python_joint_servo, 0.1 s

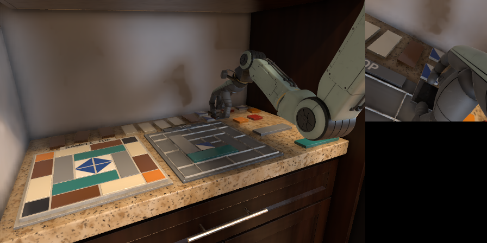R joints 15 20 94 13 -79 -1, 691 -85 38, 1 20 -98, 99 -15 -2, 25, tips 23 25 130, 23 85 131, 8 53 76, -13 50 68. Torso joints 732. Base. Camera -50 501 341, 82 -47 -32, -50 -86 -3
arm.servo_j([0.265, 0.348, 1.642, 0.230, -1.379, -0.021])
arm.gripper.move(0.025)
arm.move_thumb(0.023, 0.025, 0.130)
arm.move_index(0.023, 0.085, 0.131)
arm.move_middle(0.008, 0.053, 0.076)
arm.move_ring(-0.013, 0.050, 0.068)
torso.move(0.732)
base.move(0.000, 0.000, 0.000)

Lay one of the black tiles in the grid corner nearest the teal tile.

arm.servo_j([0.203, 0.265, 1.773, 0.196, -1.434, 0.041])
arm.gripper.move(0.011)
arm.move_thumb(0.023, 0.037, 0.126)
arm.move_index(0.024, 0.074, 0.126)
arm.move_middle(0.008, 0.054, 0.076)
arm.move_ring(-0.013, 0.052, 0.068)
